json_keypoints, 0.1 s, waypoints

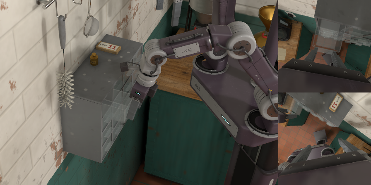R 277 -204 1582, 0 0 -100, 0 -100 0, 110. L 486 3 1360, 16 -15 -98, -71 -71 0, 56. Camera 1004 1072 2415, -34 -69 -63, -91 41 5
{"right": {"points": [277.2, -204.6, 1701.5, 277.1, -139.4, 1581.6, 277.1, -269.4, 1581.4]}, "left": {"points": [466.7, 21.5, 1477.1, 459.0, -23.7, 1359.9, 512.4, 29.7, 1360.2]}}

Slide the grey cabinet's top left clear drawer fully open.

{"right": {"points": [277.0, -203.7, 1701.7, 277.0, -138.7, 1581.7, 277.0, -268.7, 1581.7]}, "left": {"points": [443.5, 45.6, 1477.5, 436.1, 3.0, 1360.3, 485.1, 52.2, 1359.9]}}
